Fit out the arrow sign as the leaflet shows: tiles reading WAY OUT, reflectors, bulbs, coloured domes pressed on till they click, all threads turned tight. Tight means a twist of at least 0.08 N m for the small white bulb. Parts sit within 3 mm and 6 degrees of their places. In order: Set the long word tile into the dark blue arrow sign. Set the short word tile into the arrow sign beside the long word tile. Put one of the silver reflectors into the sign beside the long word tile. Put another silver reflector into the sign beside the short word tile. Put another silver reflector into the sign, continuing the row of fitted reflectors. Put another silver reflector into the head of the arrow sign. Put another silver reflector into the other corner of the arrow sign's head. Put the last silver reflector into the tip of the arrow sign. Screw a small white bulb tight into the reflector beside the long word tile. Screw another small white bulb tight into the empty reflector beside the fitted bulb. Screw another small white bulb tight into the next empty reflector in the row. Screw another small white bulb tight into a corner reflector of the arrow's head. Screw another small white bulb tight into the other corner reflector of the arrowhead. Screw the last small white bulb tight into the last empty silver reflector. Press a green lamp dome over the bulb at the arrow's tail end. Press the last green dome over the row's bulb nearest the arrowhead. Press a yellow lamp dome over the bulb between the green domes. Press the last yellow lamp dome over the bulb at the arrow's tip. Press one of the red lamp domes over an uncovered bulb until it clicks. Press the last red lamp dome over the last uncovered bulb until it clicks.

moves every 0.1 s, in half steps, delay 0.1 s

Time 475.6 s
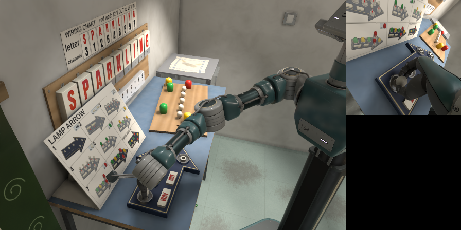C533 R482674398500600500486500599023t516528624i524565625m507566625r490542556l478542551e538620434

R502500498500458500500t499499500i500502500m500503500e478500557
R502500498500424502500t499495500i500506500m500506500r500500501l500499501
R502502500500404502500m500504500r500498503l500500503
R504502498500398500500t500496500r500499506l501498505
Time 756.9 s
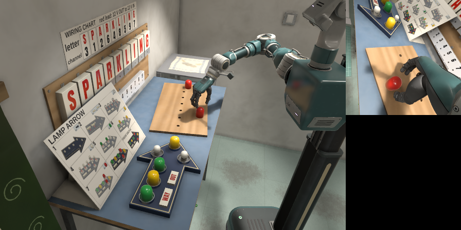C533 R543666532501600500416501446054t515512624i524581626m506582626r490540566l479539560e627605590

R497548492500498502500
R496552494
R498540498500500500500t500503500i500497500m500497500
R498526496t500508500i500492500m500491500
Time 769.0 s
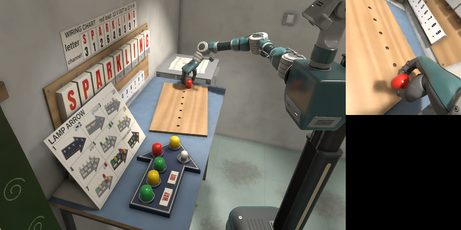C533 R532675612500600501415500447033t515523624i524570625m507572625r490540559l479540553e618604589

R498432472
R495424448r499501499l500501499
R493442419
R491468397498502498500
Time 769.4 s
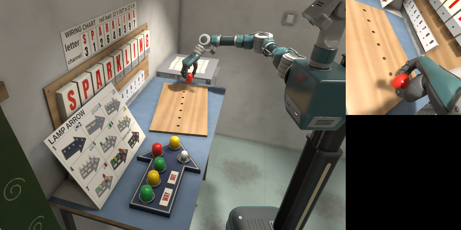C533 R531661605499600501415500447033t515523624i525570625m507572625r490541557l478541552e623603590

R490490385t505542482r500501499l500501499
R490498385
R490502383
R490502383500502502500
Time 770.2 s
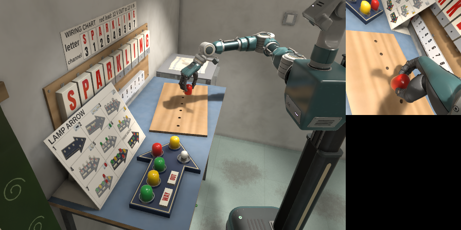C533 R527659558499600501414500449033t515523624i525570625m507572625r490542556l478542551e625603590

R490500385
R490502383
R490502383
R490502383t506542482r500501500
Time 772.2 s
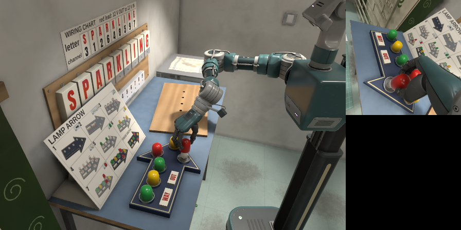C533 R518662447500600500412500452033t515523624i525570625m507572625r490543556l478542551e552612539

R498502498500502502500
hold
hold
R496518496
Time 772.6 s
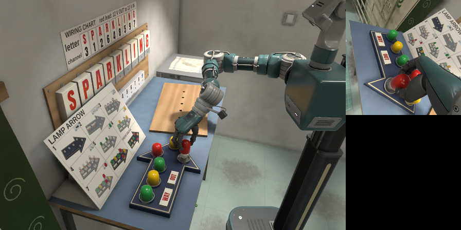C533 R518662447499600500412499453033t515523624i525570625m507572625r490543556l478542551e551613538

R494536496
R496548498
R498550498
R498542498
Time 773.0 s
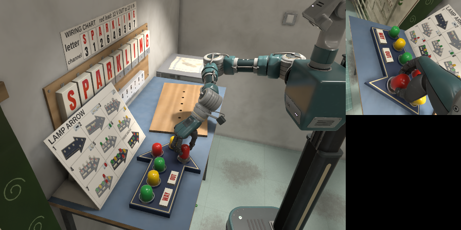C533 R518669446499600500412500453033t515523624i525570625m507572625r490543556l478542551e552616538

R498534498
R498528498
R498530498
R498532498
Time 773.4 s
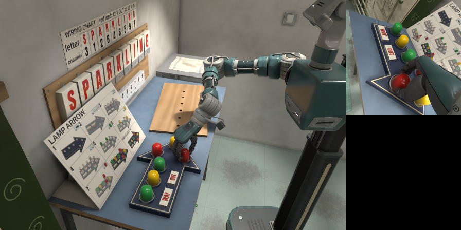C533 R518674446499600500412499453033t515522624i525569625m507571625r490543556l478542551e553620538

R496528500
R498518500
R498506500e503492512
R498500500
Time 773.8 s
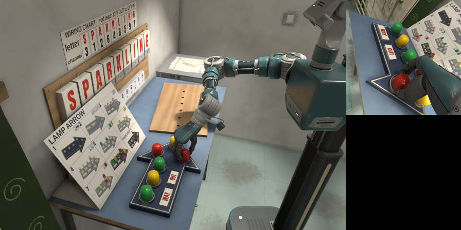C533 R518674446499600500412499453033t515522624i525569625m507571624r490543556l478542551e553620538

R500496498
R500496498
hold
hold
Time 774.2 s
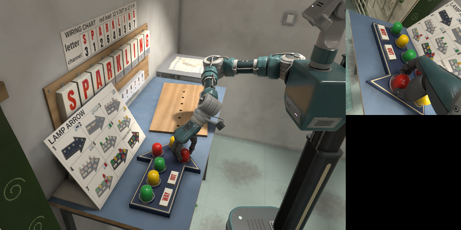C533 R518674446499600500412500453033t516522624i525569625m507571625r490543556l478542551e552619538

R498500498t502523494i498489497m499489497
R498504498t500499500i500499500m500499500
Ri500501500m500501500
Rt500499500i500501500m501501500
Rt500499500i500502500m500502500
Rt500498500i500502500m500502500
Rt500493500i499508500m500509500r500498503l500498503
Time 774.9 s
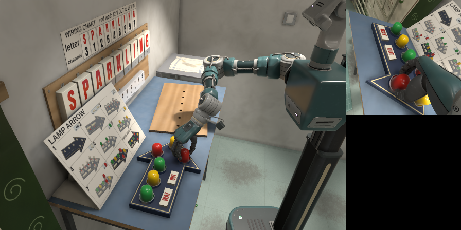C533 R518674446499600500412499453039t516519625i525572625m507574625r490543556l478542551e552619538

R498500498t500494500m500508500r500497504l500499503
R498490498t500497500m500504500r500498507l501498506
R498474498m500499500l501500504
R498458498t500501500r500499503l500500503
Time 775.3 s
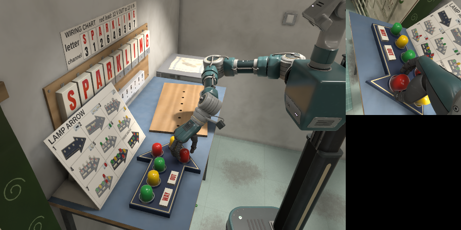C533 R518672446499600500412499453052t515513625i524579625m507581625r490540562l478540556e552619538

R500444498500500498500t500499500i499502500m500501500r500500502l500500502
R506432494r500500502e497456508
R517422491t500498500i500502500m500502500
R533420486t500495500i500505500m500505500r500500501l500499501
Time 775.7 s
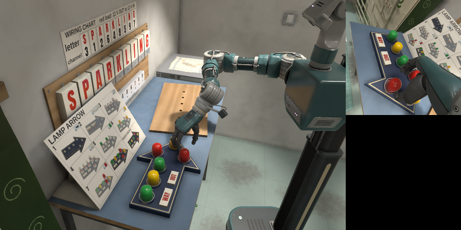C533 R519659446500600500412500453054t515513625i523581625m507581625r490540565l478540558e551612538

R547424483t500497500i500502500m500502500r500500501
R555436482t500493500i500507500m500506500
R555452482t500492500i500508500m500507500l501500501
R535476486
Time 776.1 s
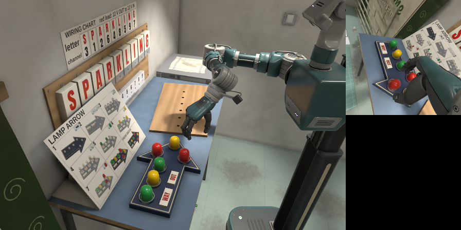C533 R529644443499600500412499453066t515507625i524587626m507587625r490540566l478539559e550604536

hold
hold
R496502498
hold
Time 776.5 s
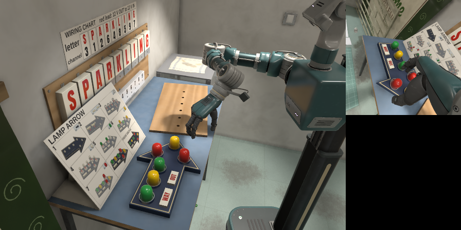C533 R532642442500600500412500453075t515502625i524592626m507591625r490540566l479539560e549602534

hold
hold
hold
hold
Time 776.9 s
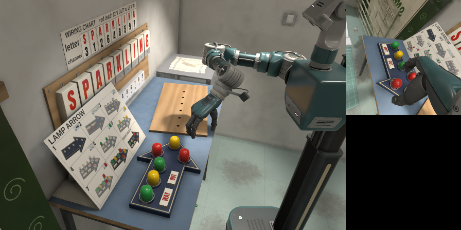C533 R532642442500600500412500453075t515502625i524592626m507591625r490540566l479539560e549602534

hold
hold
hold
hold
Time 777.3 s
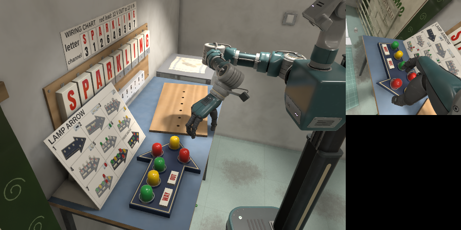C533 R532642442500600500412500453075t515502625i524592626m507591625r490540566l479539560e549602534

done
